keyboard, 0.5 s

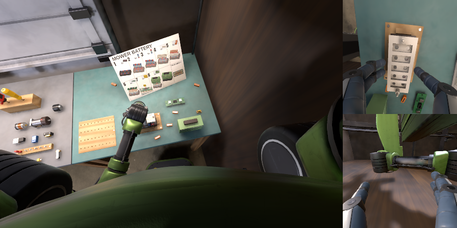R 229 519 -60, 3 -99 -13, 9 13 -99, 126, tips 0 -75 146, 12 74 147, -12 74 147. L -160 839 305, 0 100 -3, -22 3 97, 60, tips 0 39 145, 12 -38 147, -12 -38 147. Base. Head -7 68. Camera 1794, 0 93 37, 100 0 0

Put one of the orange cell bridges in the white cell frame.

L> r16 z2
